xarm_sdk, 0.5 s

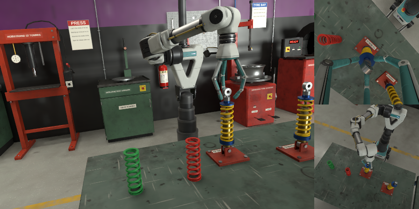R 672 -107 272, 0 0 -100, -20 98 0, 46, tips 0 -29 200, 26 15 199, -25 15 199. Base. Camera 1388 -584 470, -94 24 -25, 27 96 -8
arm.set_servo_cartesian([671.8, -106.6, 272.4, -179.8, 0.0, -168.5])
arm.set_gripper_position(223)
arm.move_thumb(0.0, -29.4, 199.9)
arm.move_index(25.8, 14.5, 199.5)
arm.move_middle(-24.8, 15.3, 199.4)
base.move(0.0, 0.0, 0.0)

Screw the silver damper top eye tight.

arm.set_servo_cartesian([671.5, -106.1, 359.7, -179.8, 0.1, -168.4])
arm.set_gripper_position(338)
arm.move_thumb(0.0, -40.9, 199.9)
arm.move_index(36.0, 20.8, 199.5)
arm.move_middle(-35.5, 20.5, 199.4)
